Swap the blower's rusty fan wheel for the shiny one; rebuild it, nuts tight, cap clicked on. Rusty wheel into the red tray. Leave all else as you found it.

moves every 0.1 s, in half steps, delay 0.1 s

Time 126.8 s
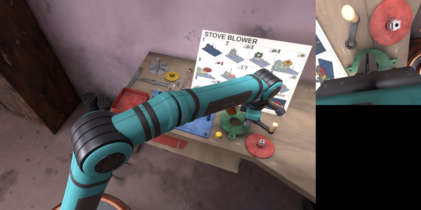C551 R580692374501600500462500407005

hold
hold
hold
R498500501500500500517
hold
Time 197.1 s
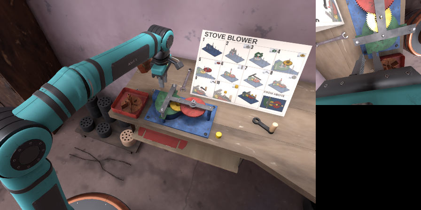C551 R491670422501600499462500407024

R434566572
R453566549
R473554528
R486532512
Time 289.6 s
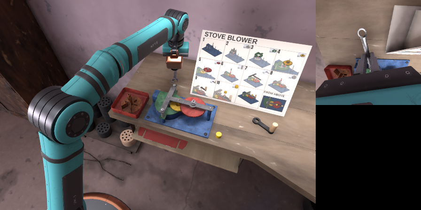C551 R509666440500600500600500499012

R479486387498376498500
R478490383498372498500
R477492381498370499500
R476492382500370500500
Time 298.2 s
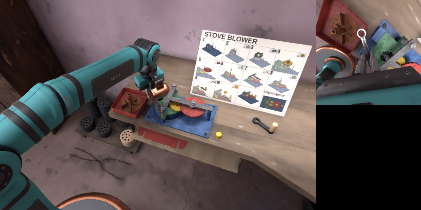C551 R481673403499600499587501550012

R487496490503480499500
R489496495
R484498506500494500500
R474494516
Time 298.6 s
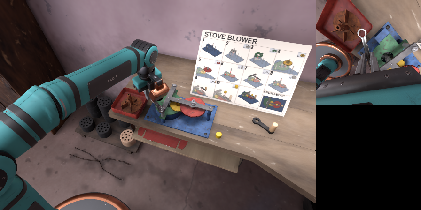C551 R479672403500600500582500557012

R476476517
R483456520502502501500
R507448542502516501500
R535452566502532501500
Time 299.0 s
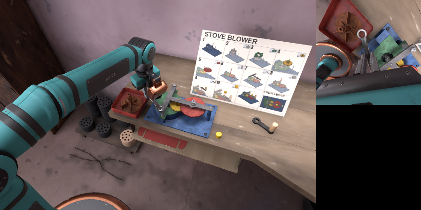C551 R477668405500600500583500556012

R570470586500546500500
R589482600498556499500
R595490607498560499500
R596496610498562499500
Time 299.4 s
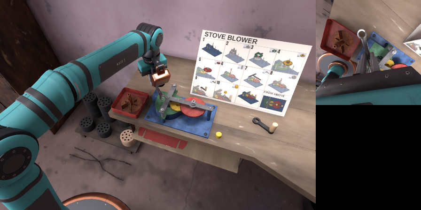C551 R489664420500600499595500532012

R597500612501562498500
R598504611500564498500
R599510612500564498500
R597516610500562500500
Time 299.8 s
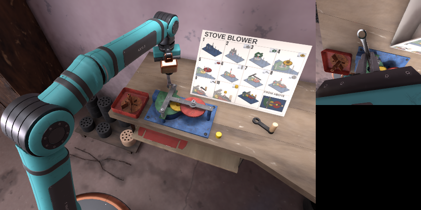C551 R502665435500600498600500504012

R593524605498560500500
R585532595500554500500
R563550570500540500500
R540568544500524500500
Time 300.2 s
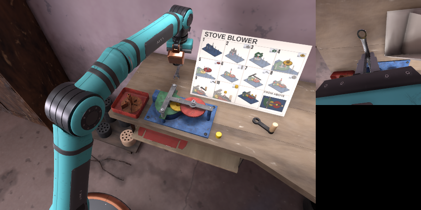C551 R517670452499600497595500470012

R519586519500512500500
R506598506
R500600500
R499594498
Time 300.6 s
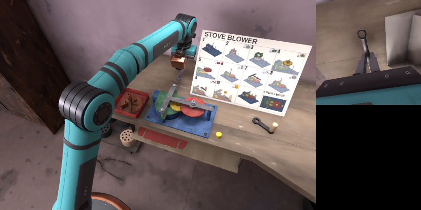C551 R520684455499600497594500465012

R499576498
R499554498
R499530498
hold
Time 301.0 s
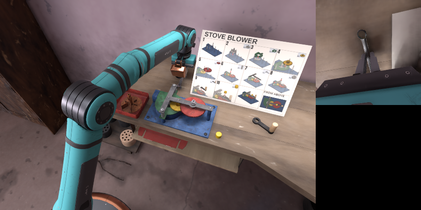C551 R520694455499600497594500465012

R499504498502500499500
hold
hold
hold
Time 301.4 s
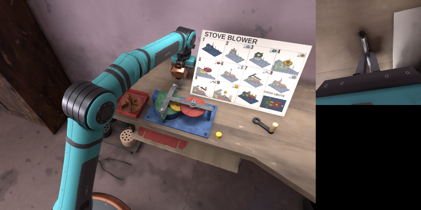C551 R520695455499600497594500465012

R499498498502500499520
hold
hold
hold
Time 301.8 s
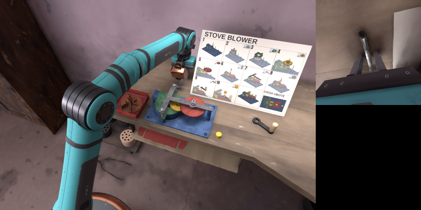C551 R520695455499600497594500465032

R499494498
R500478500
R500454500
R499424498
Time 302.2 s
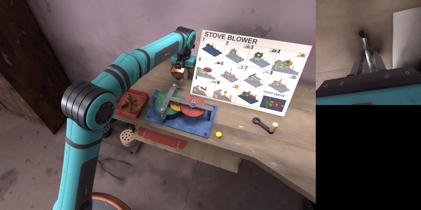C551 R520693455499600498594500465032

R499402498
R499388498
R499380496500498500500
R498370488500492500500
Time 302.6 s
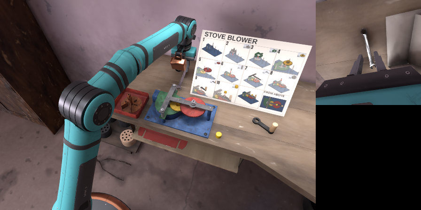C551 R520678455499600498594500465032

R498362473500482500500
R497366446500462500500
R500378418500440500503
R502402389500416500500
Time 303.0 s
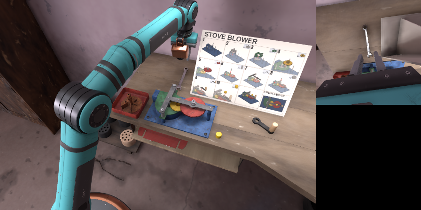C551 R519658449500600498598500480035

R507422370500398500500
R512448358500384500500
R520466355500374500500
R529484355500368500500
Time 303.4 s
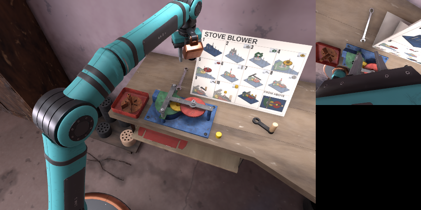C551 R521648429501600498593500537035

R536498359500366500500
R545508366500364500500
R553516375500364500500
R562524384500364500500
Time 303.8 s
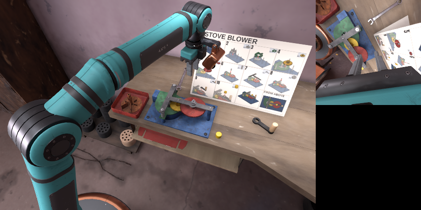C551 R528649408501600499546500589035

R568528393500366500500
R576534401500366500500
R586538409500366500500
R595542417500364500500
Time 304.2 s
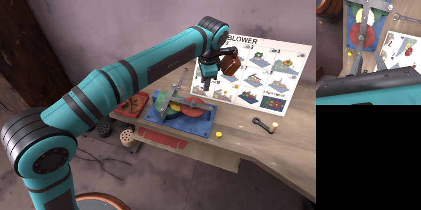C551 R539654393501600500477500597035

R604548424500364500500
R612550433500362500500
R620554441500364500500
R627558451499366499500
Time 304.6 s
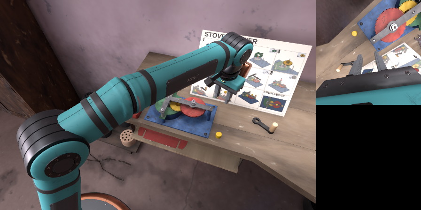C551 R556662382500600501418499558035

R632558459499368498500
R635560468499372498500
R636562474499378498500
R633562482500386500500
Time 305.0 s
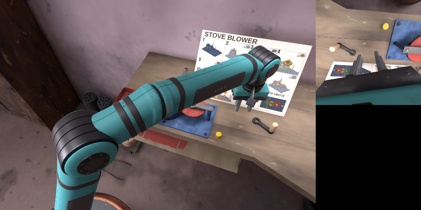C551 R577671377500600500400500493035

R625562487500394500500
R604556493500414500500
R579548496499436497500
R548532499499462497500
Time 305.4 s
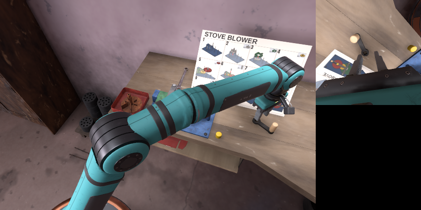C551 R594681375499600500416500446035

hold
R507504500500492500500
hold
hold
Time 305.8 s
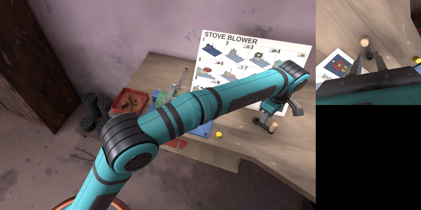C551 R597683375500600500421500439035

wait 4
R497496500
hold
hold
R497516500
R497536500
R497554500
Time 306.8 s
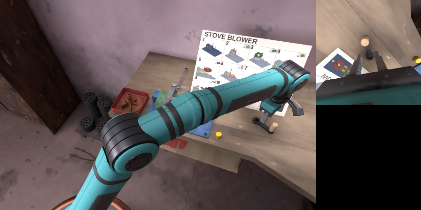C551 R597684375500600500421500439035

R497558500
R496548499
R496536499
hold
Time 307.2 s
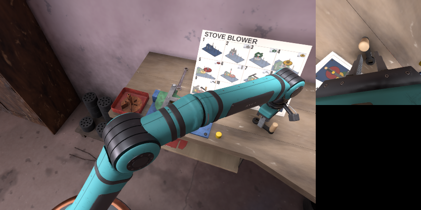C551 R597693375500600500421500439035

R498510499
hold
R498498499501502498465
hold
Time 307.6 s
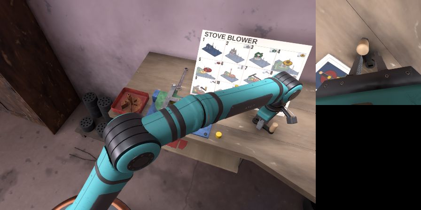C551 R597695375500600500421500439035

hold
hold
hold
hold
R490470503498498499500
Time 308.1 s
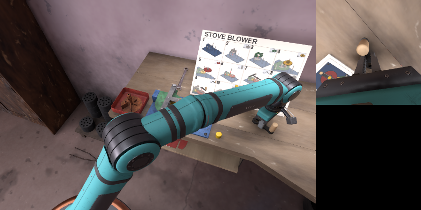C551 R597695375500600501420500439015

R479444504498494499500
R449420511498488499500
R419410516500482500500
R394412520500478500500
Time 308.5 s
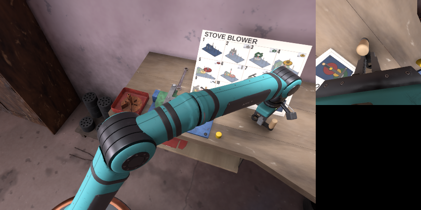C551 R592686376500600500423500436015

R380418524500474500500
R372426525499472499500
R370434525497470500500
R367438526499470501500
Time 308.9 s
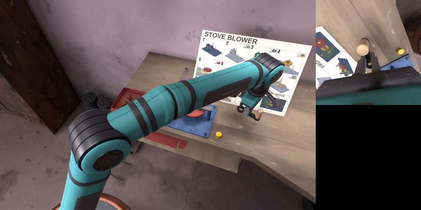C551 R573675380501600500433501425015

R365442526499470501500
R362446527500470500500
R360450528500468500500
R361456528500468500500
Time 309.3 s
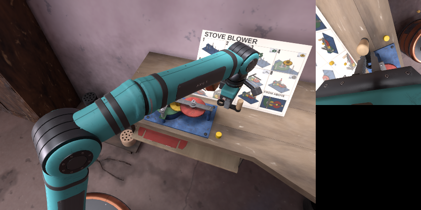C551 R556668384501600499445500417015

R367464525500470500500
R387482521500474500500
R413502516500480500500
R445520511
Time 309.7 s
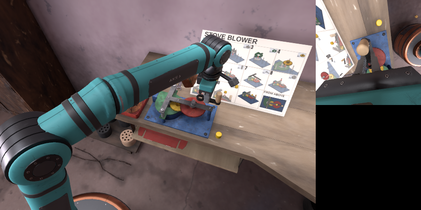C551 R535663388502600499459500409015

R472528506
R487522501
hold
hold
